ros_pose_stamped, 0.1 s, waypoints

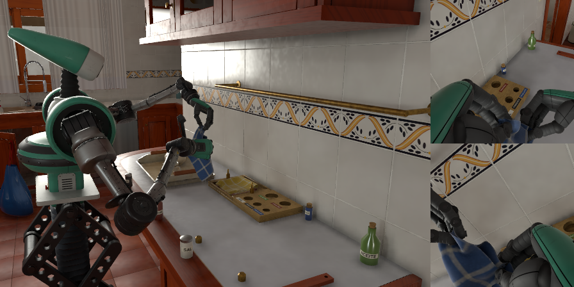R 486 -27 240, 27 90 -34, 96 -29 -1, 0, tips 14 48 121, 20 56 126, 3 53 124, -13 49 122, -28 51 109. L 507 10 312, -32 -40 -86, -77 64 -1, 0, tips 19 -49 121, 22 -61 127, 5 -50 123, -13 -50 122, -27 -51 109. Base. Camera -87 -1312 591, 43 87 -23, 90 -45 -1
right_pose: {position: {x: 0.4855, y: -0.0270, z: 0.2404}, orientation: {x: -0.659, y: -0.483, z: -0.461, w: 0.346}}
right_gripper: {position: 0.0000}
right_thumb: {thumb_x: 0.0138, thumb_y: 0.0479, thumb_z: 0.1208}
right_index: {index_x: 0.0203, index_y: 0.0563, index_z: 0.1258}
right_middle: {middle_x: 0.0028, middle_y: 0.0533, middle_z: 0.1239}
right_ring: {ring_x: -0.0129, ring_y: 0.0489, ring_z: 0.1220}
right_little: {little_x: -0.0280, little_y: 0.0508, little_z: 0.1094}
left_pose: {position: {x: 0.5066, y: 0.0102, z: 0.3115}, orientation: {x: 0.411, y: -0.873, z: 0.116, w: 0.237}}
left_gripper: {position: 0.0000}
left_thumb: {thumb_x: 0.0188, thumb_y: -0.0490, thumb_z: 0.1206}
left_index: {index_x: 0.0215, index_y: -0.0614, index_z: 0.1270}
left_middle: {middle_x: 0.0048, middle_y: -0.0502, middle_z: 0.1230}
left_ring: {ring_x: -0.0127, ring_y: -0.0497, ring_z: 0.1216}
left_little: {little_x: -0.0271, little_y: -0.0511, little_z: 0.1095}
base: {forward: 0.0000, left: 0.0000, turn_left: 0.000}

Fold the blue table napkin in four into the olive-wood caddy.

right_pose: {position: {x: 0.5012, y: -0.0362, z: 0.2559}, orientation: {x: -0.648, y: -0.602, z: -0.403, w: 0.237}}
right_thumb: {thumb_x: 0.0199, thumb_y: 0.0747, thumb_z: 0.1047}
right_index: {index_x: 0.0197, index_y: 0.0341, index_z: 0.1156}
right_middle: {middle_x: 0.0043, middle_y: 0.0447, middle_z: 0.1195}
right_ring: {ring_x: -0.0129, ring_y: 0.0488, ring_z: 0.1220}
left_pose: {position: {x: 0.5178, y: 0.0205, z: 0.3132}, orientation: {x: 0.453, y: -0.825, z: 0.215, w: 0.259}}
left_thumb: {thumb_x: 0.0204, thumb_y: -0.0734, thumb_z: 0.1054}
left_index: {index_x: 0.0194, index_y: -0.0349, index_z: 0.1159}
left_middle: {middle_x: 0.0047, middle_y: -0.0447, middle_z: 0.1199}
left_ring: {ring_x: -0.0127, ring_y: -0.0506, ring_z: 0.1216}
left_little: {little_x: -0.0272, little_y: -0.0520, little_z: 0.1095}
base: {forward: 0.0002, left: 0.0003, turn_left: 0.000}
